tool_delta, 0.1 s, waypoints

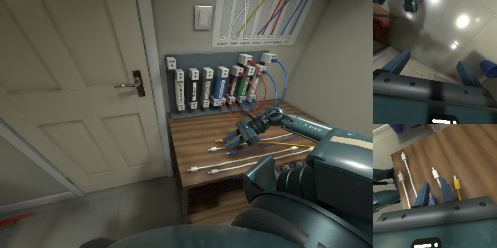R 178 403 384, -74 67 0, 0 0 100, 27. L -466 250 -72, 0 100 0, -83 0 -55, 110. Base. Head -34 38. Camera 459, 0 61 79, 100 0 0

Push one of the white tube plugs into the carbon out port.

R503500511500500500500 L499500500500500499500 B500500500 E503499
